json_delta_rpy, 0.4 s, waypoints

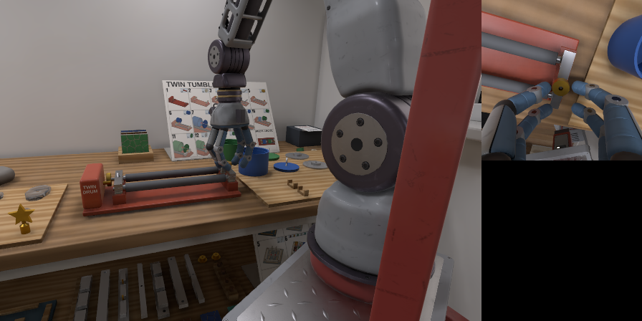R 658 -110 78, -7 2 -100, -24 -97 0, 29, tips 18 -22 147, 18 22 147, -18 22 147, -18 -22 146. Base. Camera 205 420 290, 60 -75 -28, -78 -63 3

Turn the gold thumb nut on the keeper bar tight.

{"arm": {"position": {"x": 0.2, "y": 0.0, "z": 0.0}, "rotation": {"roll": 0.0, "pitch": 0.0, "yaw": 2.5}, "grip": 0.19, "thumb": {"thumb_x": 0.0, "thumb_y": 3.5, "thumb_z": 0.0}, "index": {"index_x": 0.0, "index_y": -3.5, "index_z": 0.0}, "middle": {"middle_x": 0.0, "middle_y": -4.0, "middle_z": 0.0}, "ring": {"ring_x": 0.0, "ring_y": 2.5, "ring_z": 0.0}}}
